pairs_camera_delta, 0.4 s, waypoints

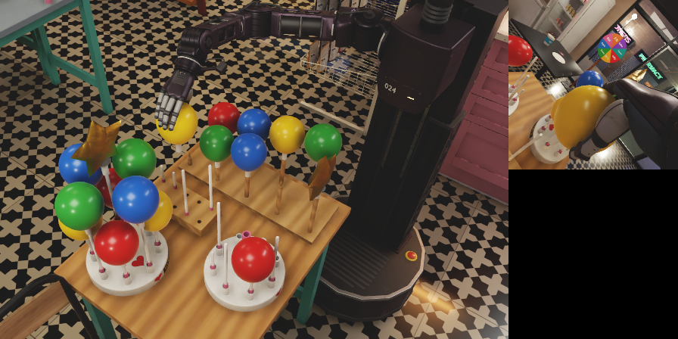R -188 -122 1225, -21 86 47, -23 42 -88, 81, tips 13 -10 102, 17 92 102, 3 92 104, -11 88 103, -24 87 86. Base. Camera 1204, 4 -67 -74

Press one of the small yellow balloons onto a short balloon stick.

position x=+31 y=+65 z=-77 rotation rx=-0.7 ry=+8.4 rz=+8.3 grip=-6 thumb thumb_x=-1 thumb_y=+6 thumb_z=+1 index index_x=+0 index_y=-6 index_z=+3 middle middle_x=+0 middle_y=-5 middle_z=+1 ring ring_x=+0 ring_y=-1 ring_z=+0 little little_x=+0 little_y=-1 little_z=+1
